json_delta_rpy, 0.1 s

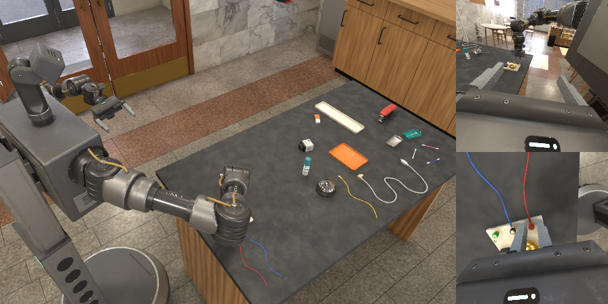R 386 -458 31, -1 0 -100, -96 27 1, 21. L 322 70 302, -7 -99 -13, -99 8 -9, 110. Base. Camera -187 -976 1187, 53 49 -70, 68 -74 0

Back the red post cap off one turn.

{"right": {"grip": 0.00}}
